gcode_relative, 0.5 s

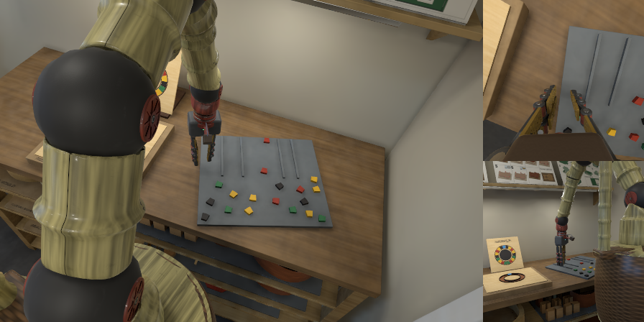R 571 187 953, 0 1 -100, 67 -74 -1, 31. Base. Camera -10 -185 1768, 60 24 -76, 49 -86 11

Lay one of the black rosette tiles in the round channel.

G91 G1 X43.1 Y-140.9 Z-1.0 A0.0 B0.1 C12.8 S31.2
